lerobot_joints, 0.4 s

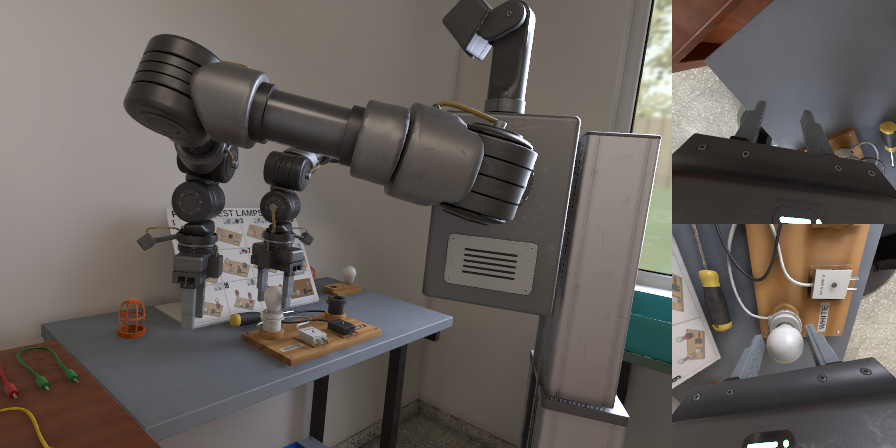R joints 101 7 -113 102 -67 7 107, 479 -65 101, 0 0 -100, -97 23 0, 57. L joints 102 19 -114 98 -69 9 8, 531 159 116, 0 0 -100, 35 -94 0, 50. Torso joints 746. Base. Camera 62 834 403, 30 -95 -12, -95 -31 9
{"right_j1.pos": 101.5, "right_j2.pos": 7.5, "right_j3.pos": -113.1, "right_j4.pos": 102.5, "right_j5.pos": -66.6, "right_j6.pos": 6.6, "right_j7.pos": 107.4, "right_grip.pos": 52, "left_j1.pos": 102.5, "left_j2.pos": 19.4, "left_j3.pos": -113.7, "left_j4.pos": 98.0, "left_j5.pos": -69.1, "left_j6.pos": 8.9, "left_j7.pos": 8.2, "left_grip.pos": 46, "t1.pos": 745.8, "forward.pos": 0.0, "left.pos": 0.0, "turn_left.pos": 0.0}

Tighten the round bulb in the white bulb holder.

{"right_j1.pos": 105.1, "right_j2.pos": 6.0, "right_j3.pos": -119.0, "right_j4.pos": 103.7, "right_j5.pos": -59.9, "right_j6.pos": 8.2, "right_j7.pos": 52.2, "right_grip.pos": 52, "left_j1.pos": 102.5, "left_j2.pos": 19.4, "left_j3.pos": -113.7, "left_j4.pos": 98.0, "left_j5.pos": -69.1, "left_j6.pos": 8.8, "left_j7.pos": 8.2, "left_grip.pos": 46, "t1.pos": 746.2, "forward.pos": 0.0, "left.pos": 0.0, "turn_left.pos": 0.0}
